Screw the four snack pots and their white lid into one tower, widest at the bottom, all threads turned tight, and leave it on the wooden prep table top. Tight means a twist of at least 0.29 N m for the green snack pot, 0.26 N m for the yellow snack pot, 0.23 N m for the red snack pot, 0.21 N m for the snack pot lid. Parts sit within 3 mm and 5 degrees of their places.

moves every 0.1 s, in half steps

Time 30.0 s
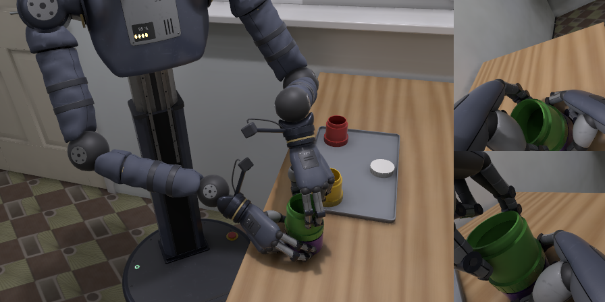C537 R526697426583553516519500402076t515501625i523592625m506592625r490543556l478542551e406658466 L527676426500600500474500597068t516494624i523412626m506411625r490457556l478458551e539655524

L502506499500568500500
L502506499500590500500
L503506498500600500500
L503506498500602500500t499467496
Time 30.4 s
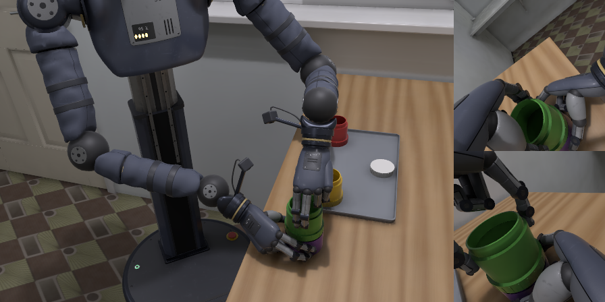C537 R526697426583553516519499402077t515501625i523592625m506592625r490543556l478542551e406658466 L527676426500600500536500593068t517494624i523412626m506411625r490457556l478458551e551646523

L503506496500602500500
L503506496501604502500e506468437
L501506497501604502500
L501506497498602501500
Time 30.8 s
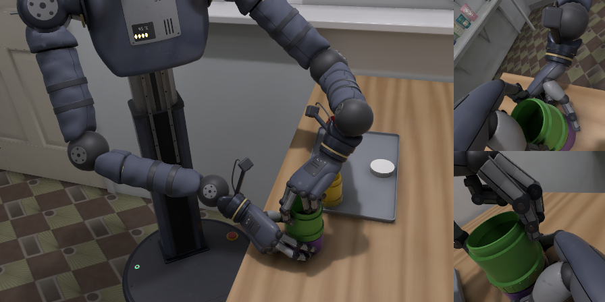C537 R526697426583553516519500402077t515501625i523592625m506593625r490543556l478542551e406658466 L527676426500600500590500543068t517494625i523411626m506411625r490457556l478458551e554638510

L501506497498602501500t497467495
L501506497500604500500
L501506497502604499500
L498506497502604499500e466444414
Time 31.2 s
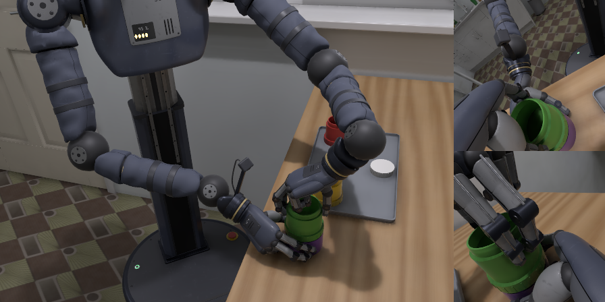C537 R526697426583553516519500402077t515501625i523592625m506593625r490543556l478542551e406658466 L527677426500600499595500470068t516494624i523411626m506411625r490457556l478458551e548629492

L496506497500604500500e474430421
L498506497500602500500e473430430
L499506498500602500500e470434439
L499504498500594500500e474444453
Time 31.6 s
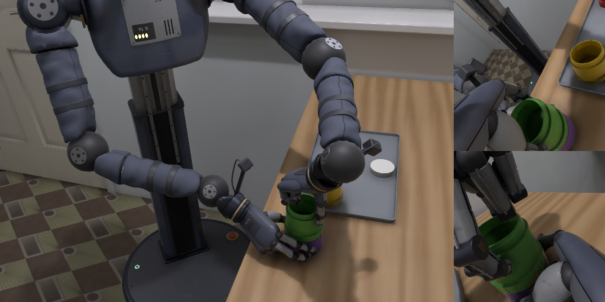C537 R526697426583553516519500402077t515501625i523592625m506593625r490543556l478542551e406658466 L527677426499600499549500413068t516494624i523411626m506411625r490457556l478458551e543615478

L499504498500576500500e480458468
L499504498500554500500
L499504498500528500500e492486490
hold
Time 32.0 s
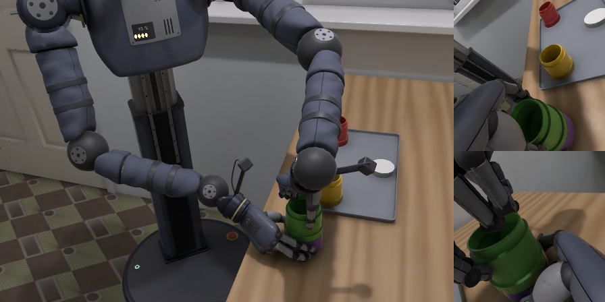C537 R526697426583553516519500402077t515501625i523592625m506593625r490543556l478542551e406658466 L527677426499600500511500401068t515494624i523411626m506410625r490457556l478458551e540609473

hold
L500500500t499469496m501518498
hold
hold
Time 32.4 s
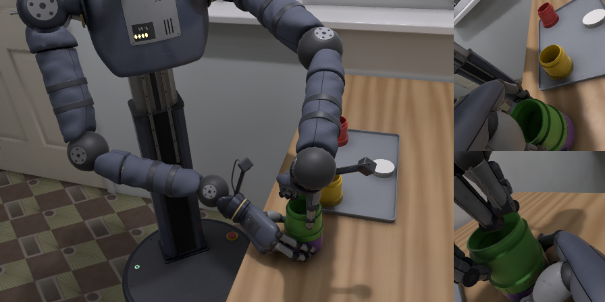C537 R526697426583553516519500402077t515501625i523592625m506593625r490543556l478542551e406658466 L527677426499600500510500401068t514494624i523411626m507410625r490457556l478458551e541608473

Rt499515501i500492501m501492500
hold
L500500500t501468495
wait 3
Rt500523500i499489500m500489499 Lt501481499i499508500m500511499
Rt501529499i499486500m499486499 L497502499t500497500i500502500m500502500
Rt501530499 L497504499t500501500i500499500m500499500
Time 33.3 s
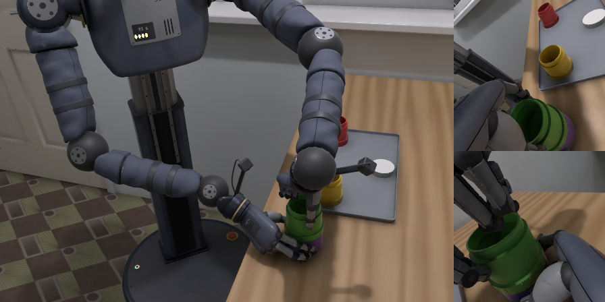C537 R526697426583553516519500402076t515501625i524591626m507592625r490543556l478542551e406657466 L527677426499600500510500401069t515494624i524410626m507410625r490457556l478458551e541608473

Rt501531498i499484500m499484498 Lt499502500i500498500m500498500
Lt499503500i499497500m500497500
L499502498t499508500i499494500m500494500r500501501l500501501
Lt500509500i499492500m500493500r500500503l500501504
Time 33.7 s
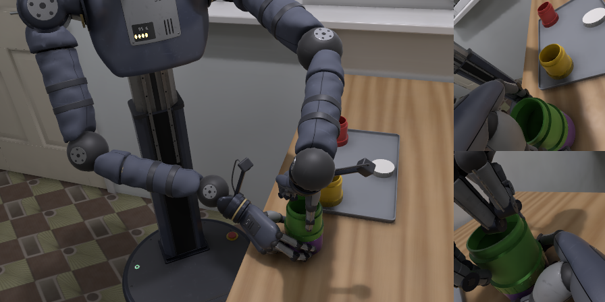C537 R526697426583553516519500402074t515502625i524591626m506592625r490543556l478542551e406657466 L527677426499600500510500400078t514499624i524406626m507406625r490457556l478459551e540608473

Lt501506500i500494500m500496500r500501504l500501503
Li500499500m499499500r500503505l501502504
Li500502500r500502506l501501504
Lr500500504l501501504
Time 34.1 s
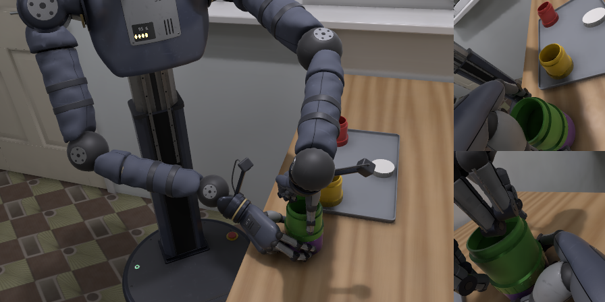C537 R526697426583553516519500402074t515502625i524591626m506592625r490543556l478542551e406657466 L527677426499600500510500400089t515505624i523401626m506402625r490459561l478461556e540608473

L500498500r500499503l500500502
L501498502500490500500r500500502l500500502
L501498502500466500500
L501500502500436500500
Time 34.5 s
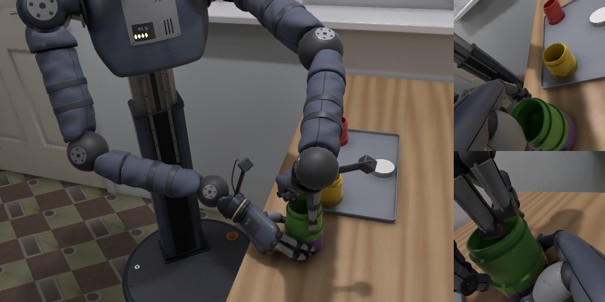C537 R526697426583553516519500402074t515502625i524591626m506592625r490543556l478542551e406657466 L527677426499600500521500402088t515505624i523402626m506402625r490459565l478461560e541609474

L502502499500410500500
L502502499500394500500e553516550
L501500502500386500500
Rt502530498i498484500 L501498502500386500500
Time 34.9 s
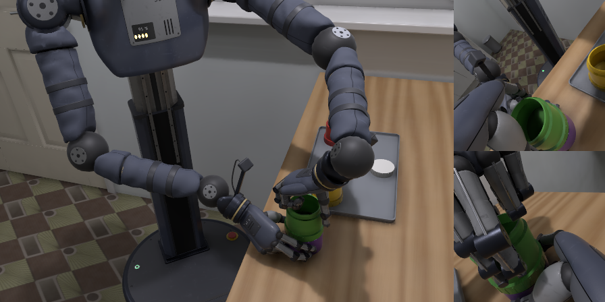C537 R526697426583553516519500402074t515502625i524591626m506591625r490543556l478542551e406657466 L527677426501600500582499443088t515505624i523402626m506402625r490459566l478461560e552613484

L500498500499386503500e572514593
L500500500498386501500
L500500500498384501500
L498500501498390501500e551496591
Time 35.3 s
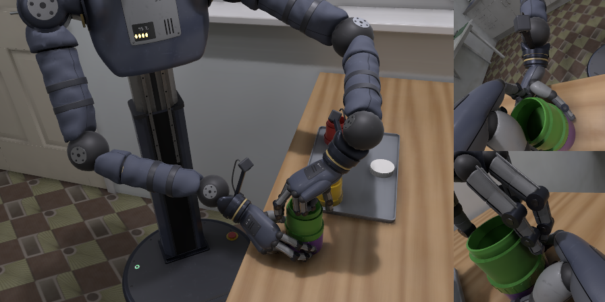C537 R526697426583553516519500402074t515502625i523591626m506591625r490543556l478542551e406657466 L527677426501600501597499524088t515505624i523402626m506402625r490459566l478461560e566615504

L498498501498406501500
L498500501498420501500
L497500499498424501500
L497500499498424501500e504522539
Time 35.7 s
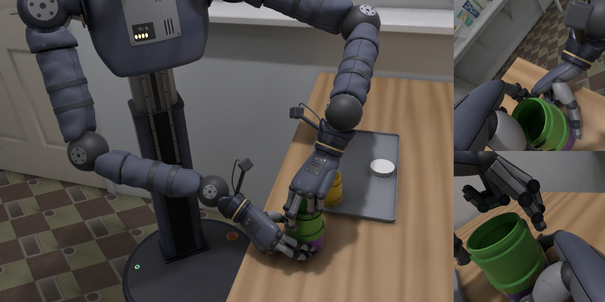C537 R526697426583553516519500402074t515502625i523591626m506591625r490543556l478542551e406658466 L527677426501600500563500578088t515505624i523402626m506402625r490459566l478461560e572613515

L496500500499424503500e486556537
L498500501501420502500e469582531
L500500500500406500500e451594518
L502502499501396497500
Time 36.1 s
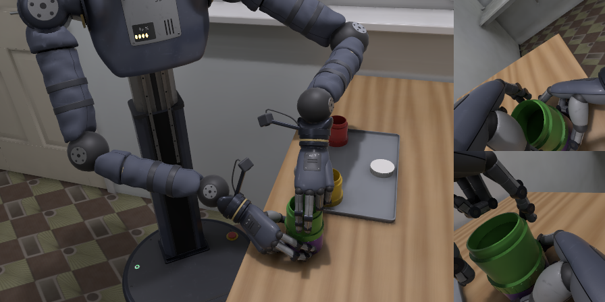C537 R526697426583553516519500402074t515502625i523591626m506591625r490543556l478542551e406658466 L527677426499600500507500600088t515505624i523402626m506402625r490459566l478461560e566628522

L502500499499400498500
L501500497500412500500t500494500i500505500m500505500
L499500498502436499500t500488500i500511500m500512500
L500502500502458499500t500489500i500510500m500512500
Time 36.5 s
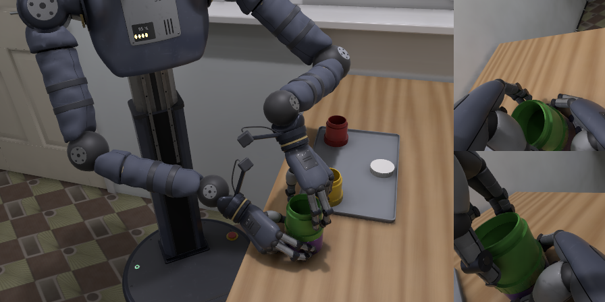C537 R526697426583553516519500402074t515502625i523591626m506591625r490543556l478542551e406658466 L527677426499600499447500585077t515499625i523408626m506407626r490459566l478461560e555639517

L500502500502480499500i500509500m500510500
Lt502493501i500499500m500500499l501500499
L500500500t503480500i499504500m500505499r500500497l501500497
Lt503468498i499510500m500510498
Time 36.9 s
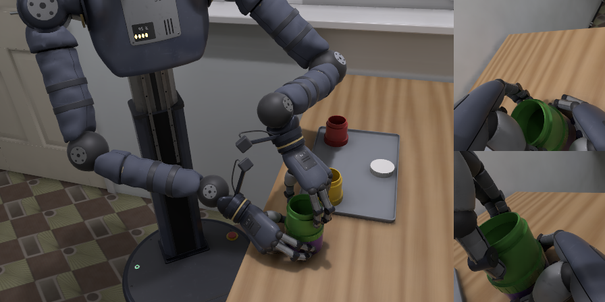C537 R526697426583553516519500402074t516502625i523591626m506591625r490543556l478542551e406657466 L527677426500600500439500579070t514496625i524411626m506411625r490459565l479461559e553640515

L500500500500504500500i499512500m500512498r500500497l501500497
L500502500500516500500t503469496i499516499m500516498r500500497l501500497
L502504499500532500500
L502506499500552500500t502469496r500500497l500500498
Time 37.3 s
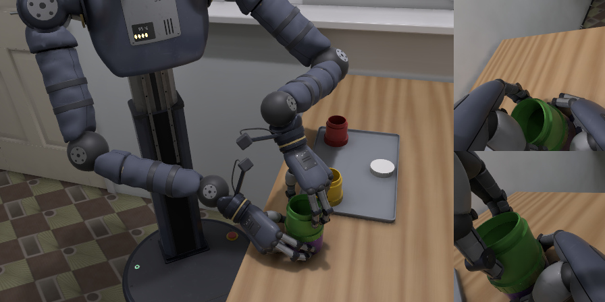C537 R526697426583553516519500402074t516502625i523591626m506591625r490543556l478542551e406657466 L527677426500600500449500586068t515495625i523412625m506412625r490460561l479461555e556639517

L500506500500570500500r500500497l500500498
Rt500530498i499484500 L498506501500584500500
L500506500500592500500t501468496i499514500m500514498r500499498l500499498
L500506500500594500500
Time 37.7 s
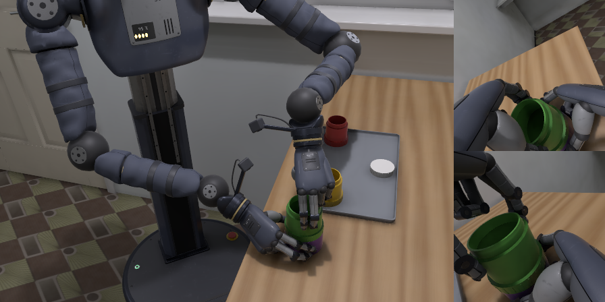C537 R526697426583553516519499402074t515502625i523591626m506591625r490543556l478542551e406658466 L527677426500600500506500600068t515495625i523412625m506412625r490460558l479461553e565630522

L500504500501594502500
L502506499501594502500r499499499l500499499
L502506499500594500500
L500506500500594500500
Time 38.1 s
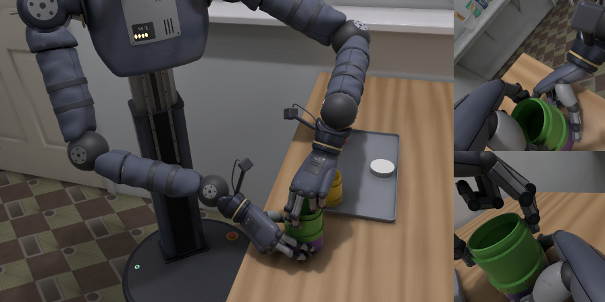C537 R526697426583553516519500402074t515502625i523591626m506591625r490543556l478542551e406658466 L527677426501600500568500574068t516495625i523411626m506412625r490458557l478459551e567623517

L499506498501596502500t499469496i499515500r500499499l500499499
L499506498501596502500
L499506498500596500500
L500506500502594499500
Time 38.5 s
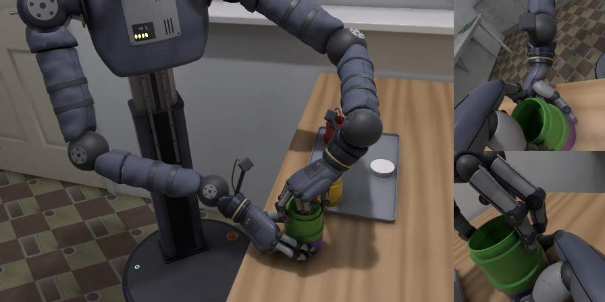C537 R526697426583553516519500402074t515502625i523591626m506591625r490543556l478542551e406658466 L527677426500600499598501522068t516495625i523411626m506412625r490458556l478458551e561623503

L500504500502594499500
L500504500502596499500
L500506500499594498500
L500504500499588498500t498469496i499516499
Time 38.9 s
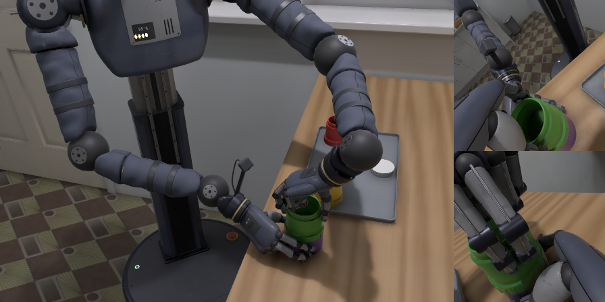C537 R526697426583553516519500402074t515502625i523591626m506591625r490543556l478542551e406658467 L527677426499600499585500447068t516494625i523411626m506412625r490457556l478458551e551619486

L500504500501580497500
L499504498501566497500
L499504498501552497500
Rt499530498m500484499 L500506500502544499500
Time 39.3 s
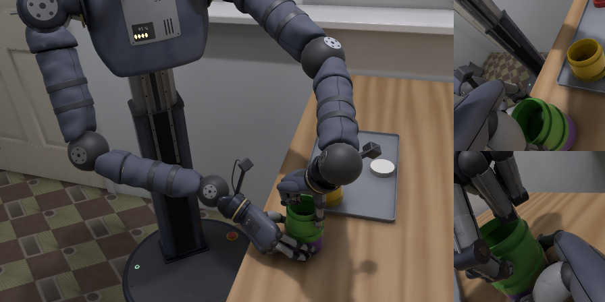C537 R526697426583553516519499402074t515502625i523591626m506591625r490543556l478542551e406658467 L527677426499600499553500415068t516494625i523411625m505412625r490457556l478458551e543616478

L500504500500540500500
L502504499499538498500
L502504499499530498500t495469496m502515498
hold
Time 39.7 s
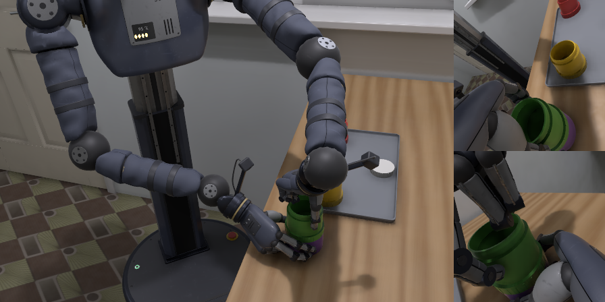C537 R526697426584553515518499402074t516502625i523591626m506591625r490543556l478542551e407658467 L527677426499600500528500404068t518494625i522411625m505412625r490457556l478458551e540615475

L500504500500508500500t493470496
hold
hold
L500500500500500500500t495483499i500509500m501508499
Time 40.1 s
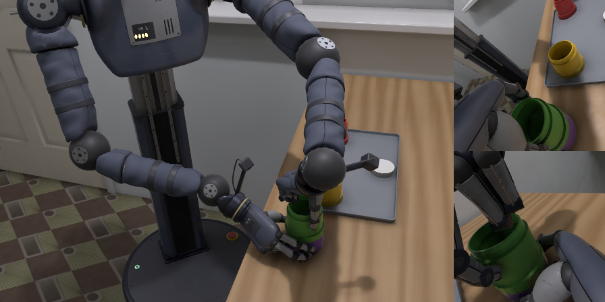C537 R526697426584553515518499402074t516502625i523591626m506591625r490543556l478542551e407658468 L527677426499600500526500403068t517494625i523411625m505412625r490457556l478458551e540615475

L500502500499502498500t500498500i500501500m500501500
L502504499499506498500t500501500i500499500m500499500
Lt500502500i500498500m500498500
Lt499503500i500497500m500497500
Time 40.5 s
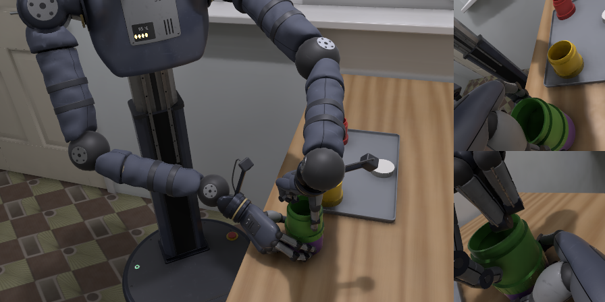C537 R526697426583553515518499402074t515502625i523591626m506592625r490543556l478542551e406658467 L527678426500600500526500403072t519496625i522409625m505410625r490457556l478458551e540615475

Lt499507500i500494500m501493500r500501502l500501501
Lt498512499i501490500m501487500r500501504l500502504
Li501494501m501489500l501502506
Lt498505500i501496500m501495500r500501506l500500504
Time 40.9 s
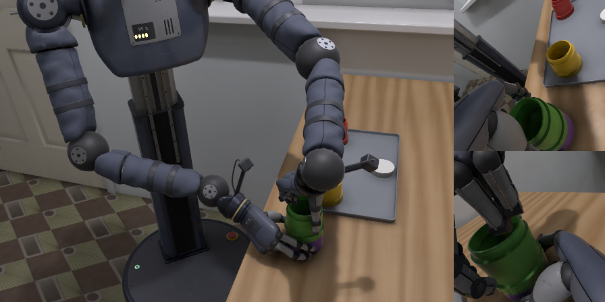C537 R526697426583553516519500402074t515502625i524591626m506592625r490543556l478542551e406658466 L527678426500600500525500403095t516508624i523398625m506398625r490459559l478460554e540615475

Ll501500502
L498498501r500501505l500500502e503492498
Lr500500502e505488497
L500496500r500500502l500500502
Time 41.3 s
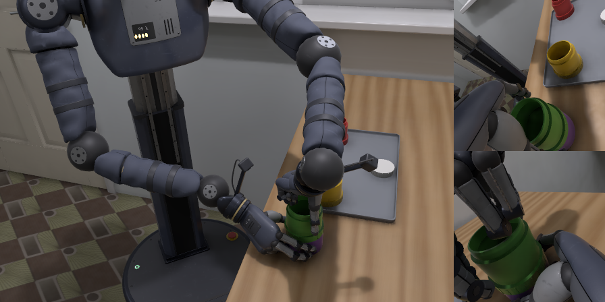C537 R526697426583553516519500402074t515502625i524591626m506592625r490543556l478542551e406657466 L527678426500600500525500403096t515508624i524398625m507397625r490460565l478460557e540613475

L502492499
L500482500500498500500e511480499
L500462500500492500500l501500501e520462498
L505448504500476500500e535450506
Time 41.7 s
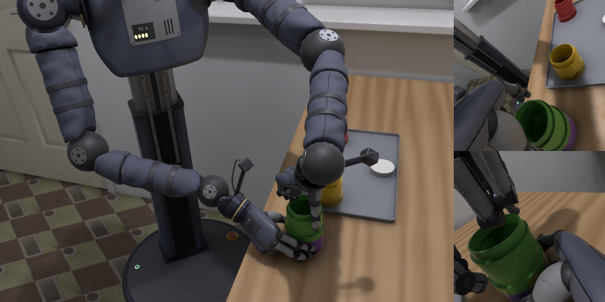C537 R526697426583553516519500402074t515502625i524591626m506591625r490543556l478542551e406657466 L527673426500600499527499404096t515508624i524398625m507397625r490460566l478460559e543609475

L508446514500450500500e553460525
L515456526501428502500t500497501i500502501m500501501l500501501e570480552
L521472538501418502500t500491502i500505501m500504500r500500499l500501499
L526492547501414502500t500497501i500502501m500502500r500501500l500501500
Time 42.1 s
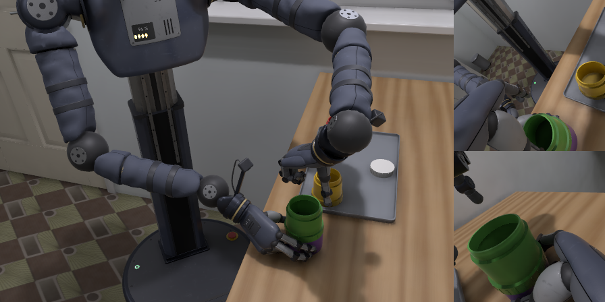C537 R526697426583553516519500402074t515502625i524591626m506591625r490543556l478542551e406658466 L530664431500600500568499426091t515505625i524400626m507398626r490460566l479461559e557604485

L527506549501412502500t500490502i500505501m500505500r500500498l500500499
L527514549499412503500t500504499i500498499m500499500r500500501l500500501e570506614
L525516548498414501500m500499500
L525516548500414500500i500497499r500500501
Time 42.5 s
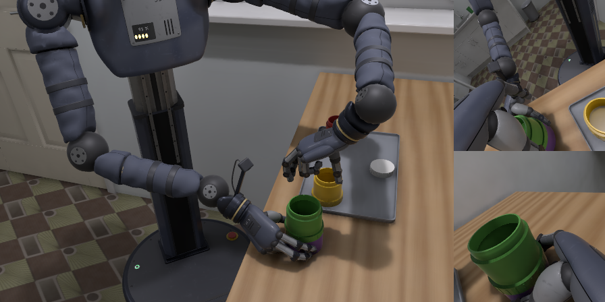C537 R526697426583553516519500402074t515502625i524591626m506591625r490543556l478542551e406658466 L535666441500600499598500482089t515504625i524401626m506400625r490460566l478461560e572605509

L527516549501412502500
L527516549501412502500
L526516547500414500500
L524516546498420501500e514464602
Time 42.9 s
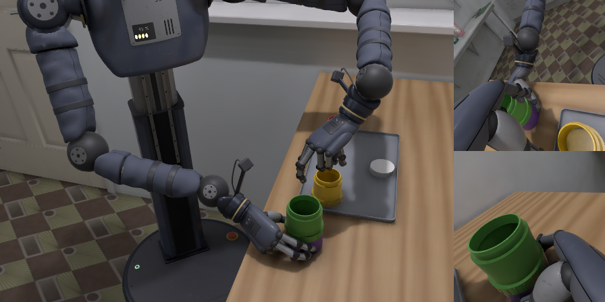C537 R526697426583553516519500402074t515502625i524591626m506591625r490543556l478542551e406658466 L541670452500600500589500546092t515507625i524400626m507400625r490460566l478461560e579602534

L522514543498430501500e507462583
L519512538498444501500
L518512533500464500500
L515510526501482502500
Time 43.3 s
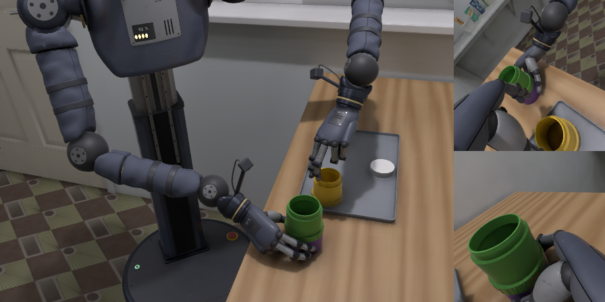C537 R526697426583553516519500402074t515502625i524591626m506592625r490543556l478542551e406658466 L545672460500600499563500578092t515507625i524400626m507400625r490460566l478461560e579595549

L508506514501492502500
L502502503500498500500
hold
Rt501530498
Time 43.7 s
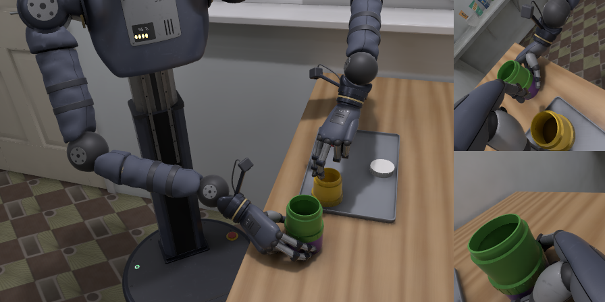C537 R526697426583553516519500402074t515502625i524591626m506591625r490543556l478542551e406658466 L546673462500600500560501580092t515507625i524400626m507400625r490460566l478461560e579595551

L499506498t500499500m500501500
L500518500t500494501i500503501m500503500r500500499l501500499
L500530500t500496500i500504500m500504500r500499500l501500500
L500542500502500499500t500499500i500501500m500501500r500499500
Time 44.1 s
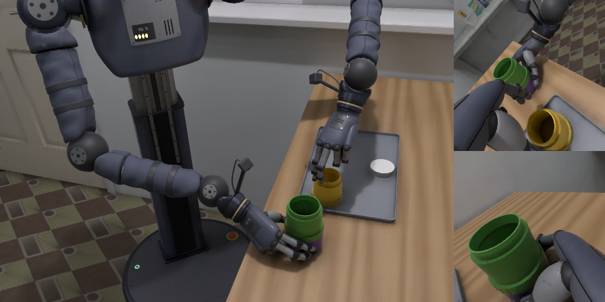C537 R526697426583553516519500402074t515502625i524591626m506591625r490543556l478542551e406658466 L546678462500600500560500580084t515502625i523403626m506403625r490460566l479461559e579596550

L500546500t500496501i500502500m500503500r500500499l500500499
L500542500t500498500i500503500m500503500r500501500l500499500
L500534500i500501500m500502500
L500524500t500503499i500499499m500502500r500500501l500500501
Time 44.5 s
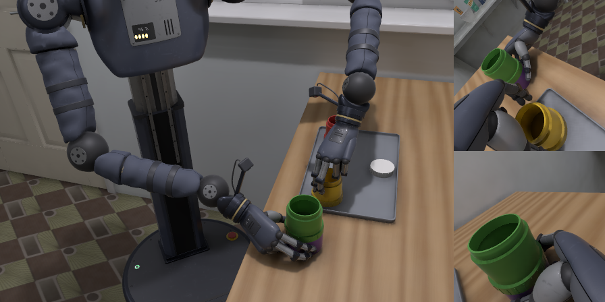C537 R526697426583553516519500402074t515502625i524591626m506591625r490543556l478542551e406658466 L546686462500600500560500580080t515500625i523405626m506405625r490460566l479460559e579600547

L500514500t500495499i500507499m500510500
L500506500t500491500i500510500m500512500
Lt500490500i500512500m500512500
Lt500490500i500510500m500505500
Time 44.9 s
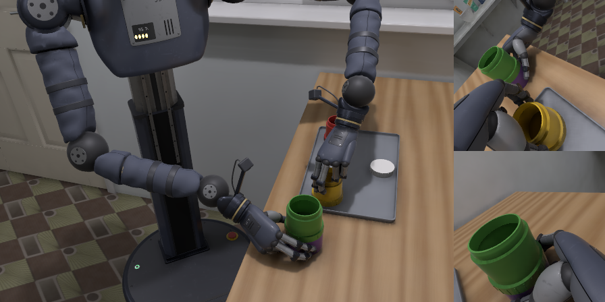C537 R526697426583553516519500402074t515502625i524591626m506591625r490543556l478542551e406658466 L546688462500600500560500580065t515494625i523414626m506415626r490460566l479461560e579600547

Lt500503500i500504500m500499500
L502488499t500499500i500500499m500502500
L501466497t500492500i500503500m500506499r500500498l500500498
L497442495500490500500t501484499i500505500m500509498r500500497l501500497
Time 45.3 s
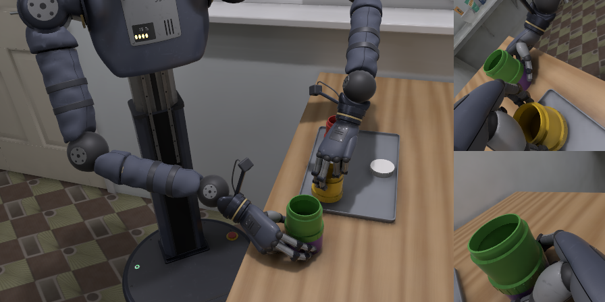C537 R526697426583553516519500402074t515502625i524591626m506591625r490543556l478542551e406658466 L546683462500600500559500581063t515494625i524417625m506417626r490460565l479461559e579599548

L492428490500468500500t500484499i499506500
L489428485500452500500t500484499i499508500m500509499r500500497l501499497
L488442482500444500500t500484499m500510499r500500497
Rt502530498 L489454481500442500500r500500497l500500498
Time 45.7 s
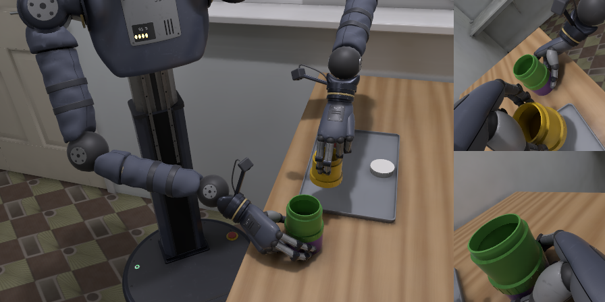C537 R526697426583553516519500402074t515502625i524591626m506591625r490543556l478542551e406658466 L544669459500600500528499596061t515493625i523417626m506417626r490460562l479460555e579594552

L490458478500438500500r500500497l500500498
L486454471500430500500
L482452464500422500500r500499497l500499498
L477454455500416500500
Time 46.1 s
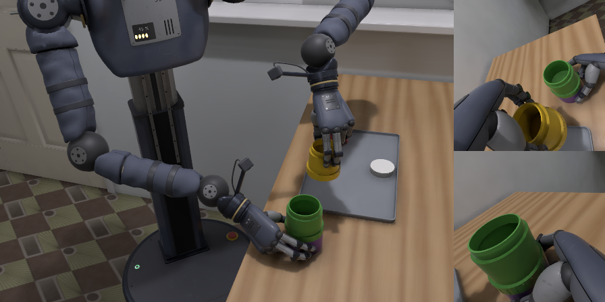C537 R526697426583553516519500402074t515502625i524591626m506591625r490543556l478542551e406658466 L541659453500600501475500597061t515493625i523418626m506417626r491460558l479460553e579598545

L474462448500414500500
L471472443500412500500r499499498l500499498
L467482441500412500500e452554348
L463492438502412499500e436548348
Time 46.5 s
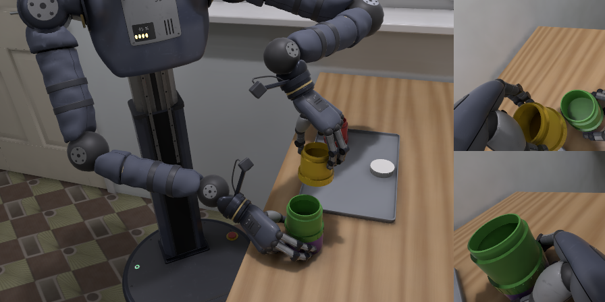C537 R526697426583553516519500402074t515502625i524590626m506591625r490543556l478542551e406658466 L536654442499600500427500568061t515493625i523418626m506417626r490459556l478459551e574609518

L465498437502414499500r500498499e426528356
L464504440502424499500e435486371
L467506445502440499500e449446391
L477514458502464499500e466450430
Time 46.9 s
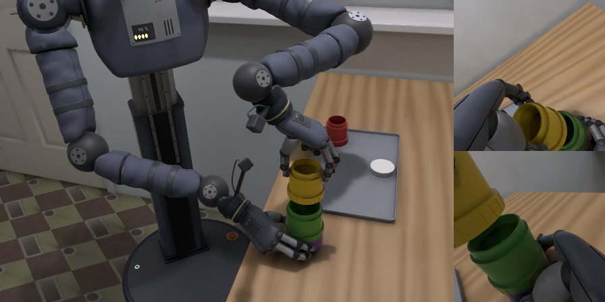C537 R526697426583553516519500402074t515502625i524590626m506591625r490543556l478542551e406658466 L528654428500600500401500516061t515493625i523418626m506417626r490457556l478458551e560608491

L488522475500486500500e481470465
L495518491500496500500
L499506498
hold
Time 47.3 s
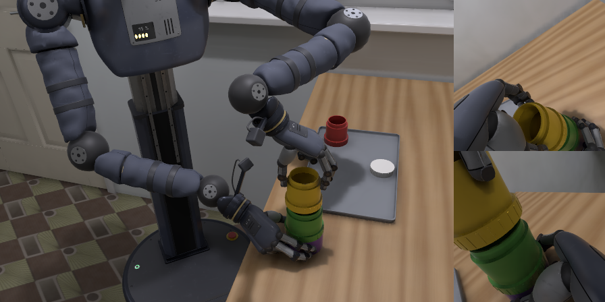C537 R526697426583553516519500402074t515502625i524590626m506591625r490543556l478542551e406657466 L527657426500600500401500512061t515493625i523418626m506417626r490457556l478458551e557604486

hold
L503504501t501480499i499509499m500511498e504496503
L506510503498500501500t502470496i499514498m499516496e507490505
L505514502t502468495e506490503
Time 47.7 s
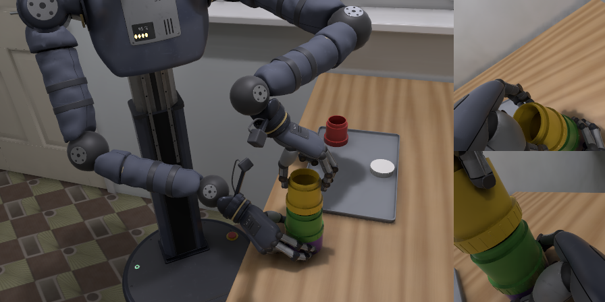C537 R526697426583553516519500402074t515502625i524590626m506591625r490543556l478542551e406657466 L528659426500600500401500512060t516493625i523418625m506418625r490457556l478458551e558603486

L503516501t502467495i499515498m500517496e502492499
L500516500e502492499
L499512498500502500500e502492499
L500508500500508500500e505486502
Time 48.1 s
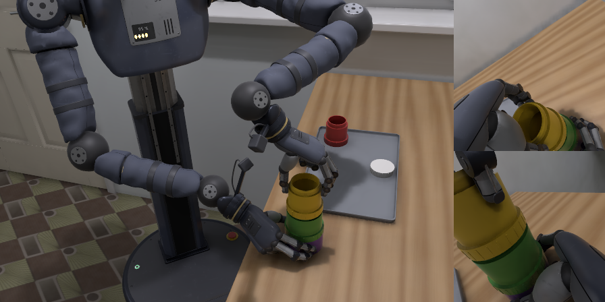C537 R526697426583553516519500402074t515501625i524590626m506591625r490543556l478542551e406658466 L528661426500600499401500513060t516493625i524418625m507418625r490457556l478458551e558601486

L501504502500512500500e505484502
L501504502500516500500
L502504499500518500500
L502504499500518500500
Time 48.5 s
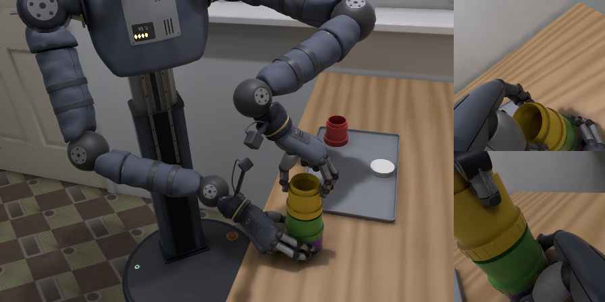C537 R526697426583553516519500402074t515502625i524590626m506591625r490543556l478542551e406658466 L528661426500600499403500525060t517493625i524418625m506418625r490457556l478458551e560599487

L500504500502522499500
L502506499500550500500
L502506499500582500500
L502506499500598500500
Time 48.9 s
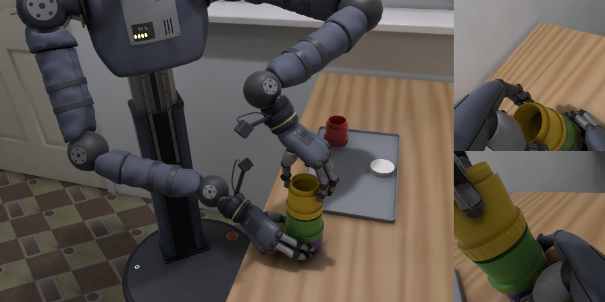C537 R526697426583553516519500402074t516502625i524590626m506591625r490543556l478542551e406658466 L527662426500600500423500563060t517493625i524418625m506418625r490457556l478458551e565597494

L502506499500598500500
L502504499499576498500
L502504499499550498500t500468495
L501504497498538501500
